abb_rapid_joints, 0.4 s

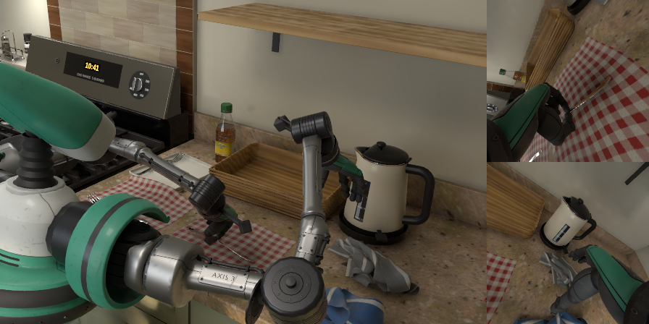R joints 86 88 -44 111 -105 94 -139, 463 -440 1099, -1 0 -100, 92 -39 -1, 96, tips 15 -12 123, 21 106 124, 4 106 125, -13 107 122, -28 104 102. L joints 112 -18 -95 83 67 -103 87, 404 -181 938, 1 34 -94, -100 7 1, 0, tips 19 -37 106, 19 -53 108, 7 -45 64, -10 -42 58, -22 -42 52. Torso joints 200. Base. Camera -503 -729 1638, 80 42 -42, 48 -87 4
T_ROB_R: MoveAbsJ [86.2,87.9,-44.0,111.1,-104.7,93.5,-139.1], vmax, fine, tool0;
T_ROB_R: g_MoveTo 96.0;
T_ROB_R: Set_thumb [15.0,-12.0,123.1];
T_ROB_R: Set_index [21.1,105.6,124.2];
T_ROB_R: Set_middle [4.0,106.3,125.3];
T_ROB_R: Set_ring [-12.5,106.7,121.6];
T_ROB_R: Set_little [-28.2,104.4,102.2];
T_ROB_L: MoveAbsJ [111.5,-18.3,-95.4,82.6,66.5,-103.1,86.8], vmax, fine, tool0;
T_ROB_L: g_MoveTo 0.0;
T_ROB_L: Set_thumb [18.6,-37.5,105.9];
T_ROB_L: Set_index [19.0,-52.5,107.7];
T_ROB_L: Set_middle [6.7,-44.6,64.0];
T_ROB_L: Set_ring [-9.7,-41.8,57.5];
T_ROB_L: Set_little [-21.8,-41.6,52.1];
Set_torso [200.2];
Set_base [0.0,0.0,0.0];

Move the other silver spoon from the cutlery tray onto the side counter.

T_ROB_L: MoveAbsJ [110.6,-18.5,-96.3,82.6,65.9,-102.5,87.3], vmax, fine, tool0;
T_ROB_L: g_MoveTo 0.4;
T_ROB_L: Set_thumb [19.4,-40.6,104.7];
T_ROB_L: Set_index [19.5,-48.9,105.6];
T_ROB_L: Set_middle [6.7,-44.7,64.0];
T_ROB_L: Set_ring [-9.8,-41.1,58.2];
T_ROB_L: Set_little [-21.5,-41.6,52.0];
Set_base [-0.1,0.1,0.0];
